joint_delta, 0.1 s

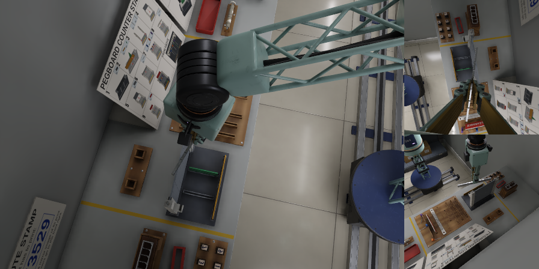R joints -11 55 61 -2 61 -61, 1031 192 314, 6 -2 -100, 95 -29 6, 5. Torso joints 262. Camera 958 441 1096, 7 -31 -95, -98 -22 0

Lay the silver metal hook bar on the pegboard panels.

R482506495505490428495
